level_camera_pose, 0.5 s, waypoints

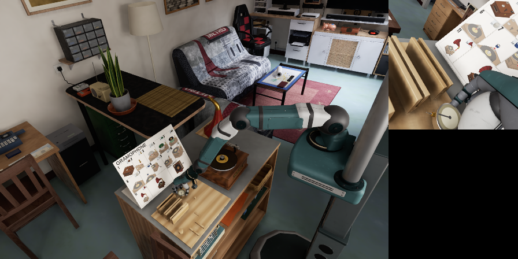R -153 1075 838, -2 100 -8, -96 0 27, 26, tips 15 18 124, 15 74 125, 6 44 68. Base. Camera 1107, -4 60 80, 100 7 0
R462769459498600492404500527026t500500500i500500500m500500500 B500500500

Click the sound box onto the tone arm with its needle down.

R465765459498600492404500527011t501511498i501489498m500500496
